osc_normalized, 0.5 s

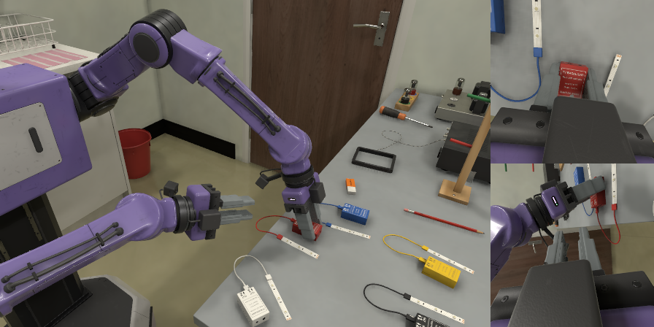R 544 237 113, 46 85 -26, 6 -32 -94, 20. L 647 358 18, 34 1 -94, 5 -100 0, 34. Camera 840 -197 558, -48 69 -54, 82 57 1

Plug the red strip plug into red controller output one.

[0.000, 0.000, 0.000, 0.000, 0.000, 0.000, 0.57, 0.000, 0.000, 0.000, 0.000, 0.000, 0.000, -0.02]
